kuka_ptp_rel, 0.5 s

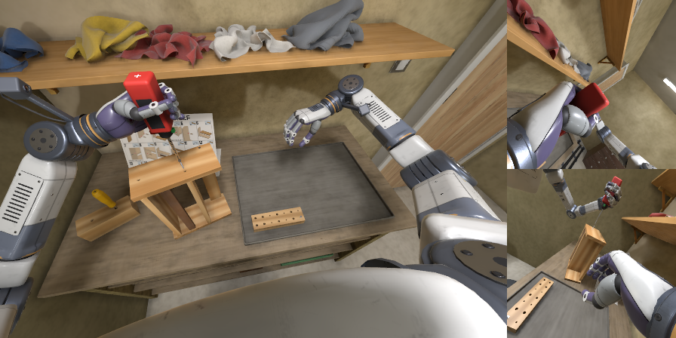R joints 51 50 -40 74 123 -94 -69, 521 -266 311, -20 39 -90, 2 92 39, 30, tips 15 24 124, 21 69 125, 4 69 126, -12 70 122, -28 72 109. L joints 36 41 -24 116 127 -43 39, 449 56 550, -48 -86 14, -87 47 -10, 0, tips 19 -41 118, 21 -54 120, 6 -43 118, -11 -42 111, -28 -60 110. Torso joints 873. Base. Head -14 52. Camera 123 -18 737, 60 -15 -79, -24 -97 0

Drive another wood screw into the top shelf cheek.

R: GRIP(30.9)
L: PTP_REL {A1 -1.88, A2 -0.42, A3 0.36, A4 -0.18, A5 0.09, A6 -0.48, A7 -1.84}
